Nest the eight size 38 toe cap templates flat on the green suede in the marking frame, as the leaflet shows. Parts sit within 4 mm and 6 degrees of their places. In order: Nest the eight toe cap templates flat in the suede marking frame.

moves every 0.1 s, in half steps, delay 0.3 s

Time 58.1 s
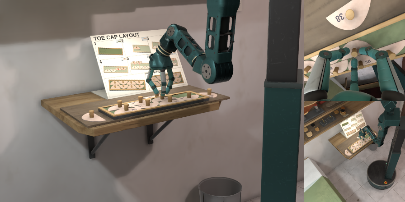C515 R501595662501600500593499463029t500477652i520511652m480511652e548565604

R479510569
R485520556500502502500
R492522535
R496518515
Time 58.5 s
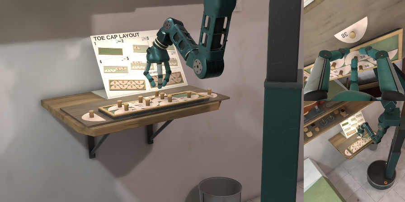C515 R498592676501600499592499461029t500477652i520511652m480511652e542563616

R498512502502500500500
R500506500
hold
hold
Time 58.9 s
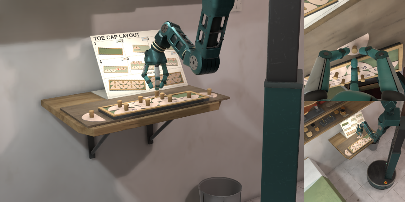C515 R496596684500600499592500460029t500477652i520511652m480511652e540561622

R500514498
R500528498t500501500i498499500m502499500
R500530498t500503500i496498500m504498500
R500524500
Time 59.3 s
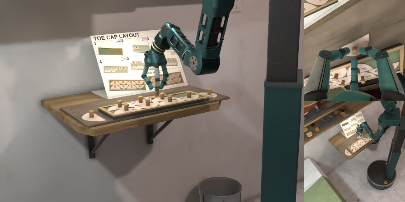C515 R496597684500600500592500460029t500477652i520511652m480511652e540561622

R500514500t500503501i496498500m504498500
Rt500503501i496498500m504498500
Rt500504500i496498500m504498500
Rt500505500i496498500m504498500
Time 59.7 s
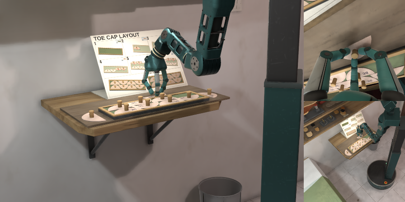C515 R496603684500600500592500460023t500480652i517510652m483510652e541562620

Rt500505500i496498500m504498500
Rt500505500i500500499m500500499
R500492500t500504498i494496497m506496497
R500484500t500515491i480488487m520488487
